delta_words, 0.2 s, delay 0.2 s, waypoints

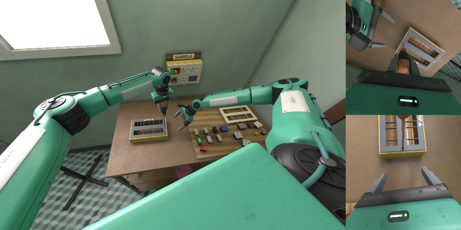R 32 631 485, -57 82 -3, -20 -11 97, 100. L -55 488 479, -1 100 -1, -88 -1 -47, 28. Base. Head -24 49. Camera 714, 0 75 66, 100 0 0

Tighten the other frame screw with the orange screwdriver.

R down 1 tipaway 0 L down 2 cw 27 close 28 B500500500 E501500
